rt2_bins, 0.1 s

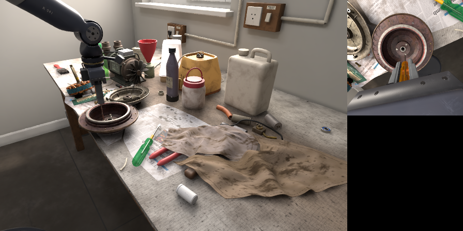R 555 31 124, 0 0 -100, -18 -98 0, 19. Base. Camera 356 -702 461, 50 71 -49, 82 -57 0

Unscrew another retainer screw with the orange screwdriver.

0 128 128 128 128 128 128 254 128 128 128
